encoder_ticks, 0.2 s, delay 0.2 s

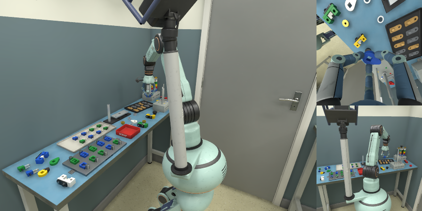R joints 42 18 94 8 61 20, 365 -326 174, 0 1 -100, 41 -91 0, 30, tips 0 -22 145, 21 11 146, -20 11 146. Torso joints 244. Base. Camera -297 813 597, 42 -83 -36, -89 -46 3
2528,2256,3114,2134,2747,2279,30,0,-22,145,21,11,146,-20,11,146,244,0,0,2048

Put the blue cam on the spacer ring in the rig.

2639,2333,2888,2134,2906,2623,15,0,-9,139,2,1,136,-1,1,135,244,0,0,2048
